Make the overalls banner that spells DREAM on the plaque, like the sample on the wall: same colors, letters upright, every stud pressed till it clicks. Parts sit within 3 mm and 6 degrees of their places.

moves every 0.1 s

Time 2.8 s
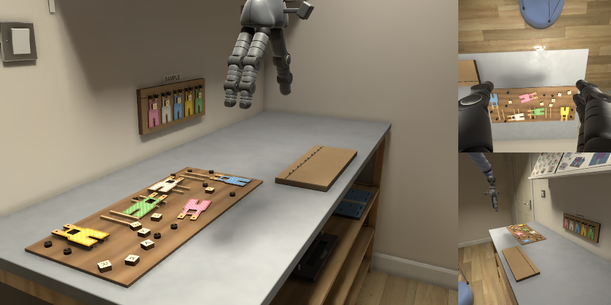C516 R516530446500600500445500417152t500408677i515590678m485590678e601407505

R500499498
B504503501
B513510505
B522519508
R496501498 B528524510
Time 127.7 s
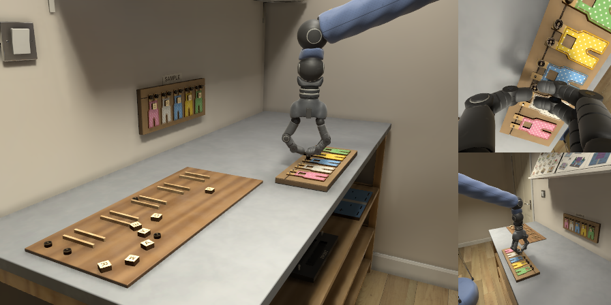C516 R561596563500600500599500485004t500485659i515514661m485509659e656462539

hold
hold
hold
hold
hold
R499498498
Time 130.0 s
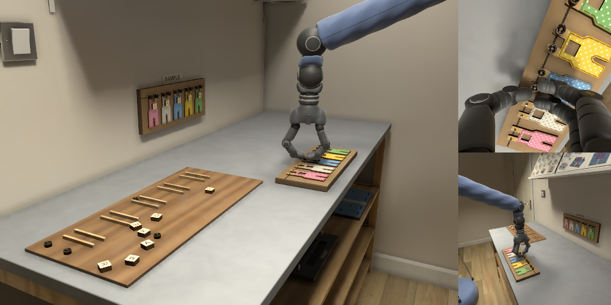C516 R561600566500600500599500485004t500485659i515514661m485509659e655464539

R500499499t500499500i500499500
Rt500498500i500502500m500502500
R500497498t500497500i500503500m500503500
R500496498t500496500i500505500m500505500
R501495499m500507501
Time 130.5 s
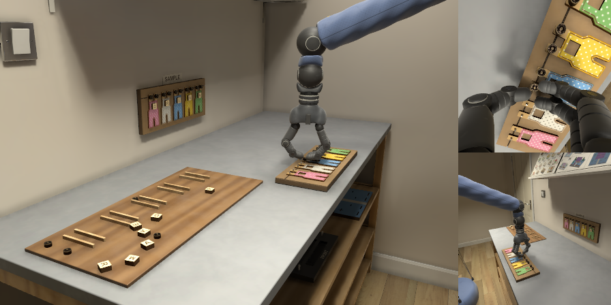C516 R561600566500600500599500485010t500482659i515516661m485512659e655464539

R502494499
R503494499i500501499
R506496500i500500499m500502500
R510497501
R510498501m500501500
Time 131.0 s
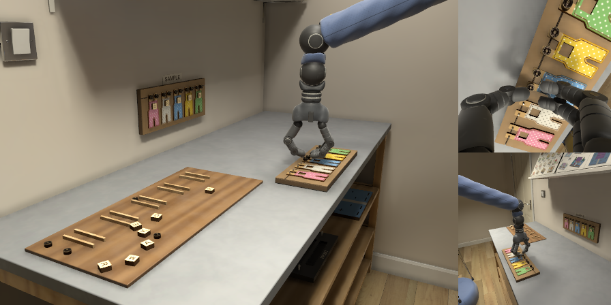C516 R564598567500600500599500485015t500480659i515518660m485517660e658463539

R508500501
R504503500
R501505499
R500507499
R501509499e493504500
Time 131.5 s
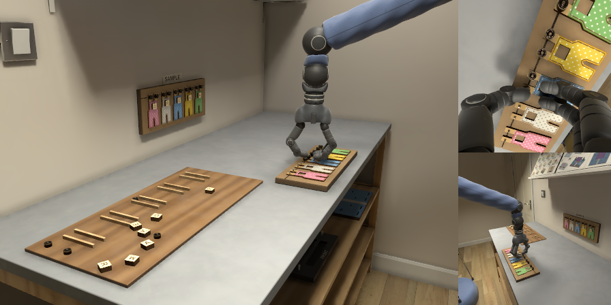C516 R565600567500600500599500485014t500481657i515518660m485518660e659464539

R502509498e492503501
R503506498
R504499498t500497505
R504493498
R502493498t500497505
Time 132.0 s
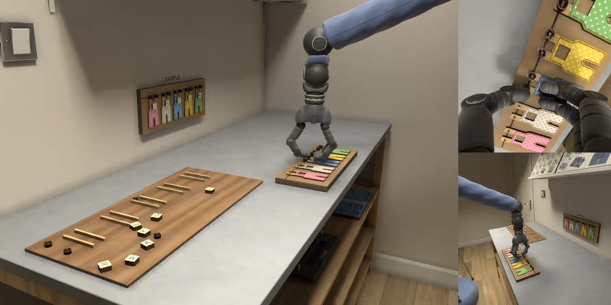C516 R566599567499600500599501485015t500481659i515518660m485518660e659463539

hold
Rt500499500
Rt500500499
R500497499t500501498
R498491498
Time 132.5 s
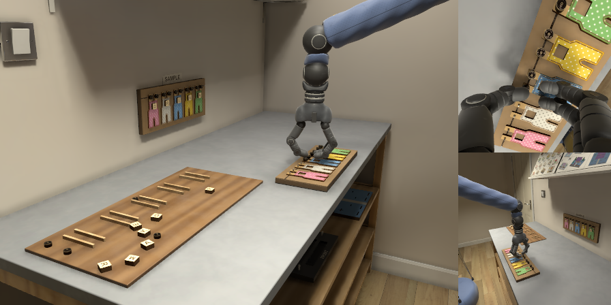C516 R566599567500600500599500485016t500480660i515518660m485518660e659463539

R494484495
R479484486500502500500
R464489476500503500500
R451494468500505500500e456499499
R446497465500507500500
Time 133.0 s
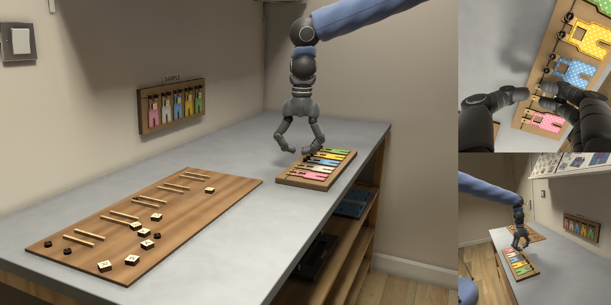C516 R551593558500600500598500480015t500480659i515518660m485518660e648461539

R444498464500509500500
R444498464500511500500
R445498464500511500500
R445498464500511500500e445508490
R445498465500511500500e444506487
